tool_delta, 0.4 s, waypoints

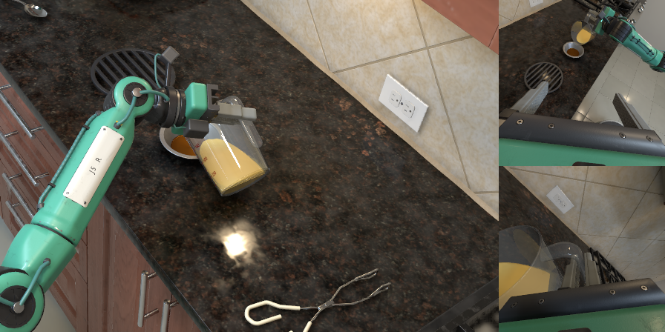R 118 827 971, 95 20 22, 27 -90 -35, 10. L -331 695 1231, 68 61 -42, -46 -9 -88, 110. Camera 1012, 10 69 71, 99 -15 0

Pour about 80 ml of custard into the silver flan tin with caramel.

R512503495496500492490 L500500500500500500500
